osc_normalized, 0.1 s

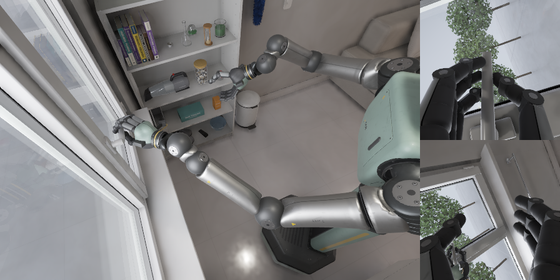R 706 -128 1305, 79 25 -56, -56 -8 -82, 73, tips 0 -46 145, 23 44 147, 0 44 147, -23 44 147. L 911 263 1395, 99 0 -10, -9 37 -93, 10, tips 0 11 144, 23 -15 148, 0 -17 147, -23 -2 142. Camera 432 544 1955, 25 -51 -82, -92 -38 -5

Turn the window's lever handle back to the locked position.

[0.000, 0.000, 0.000, 0.000, 0.000, 0.000, -0.16, 0.000, 0.000, 0.000, 0.000, 0.000, 0.000, 0.000, 0.000, 0.000, 0.000, 0.000, 0.000, -0.014, 0.020, -0.029, 0.095, 0.083, 0.000, 1.00, 0.000, 0.000, 0.000, 0.000, 0.000, 0.000, 0.000, 0.000, 0.000, 0.000, 0.000, 0.000]
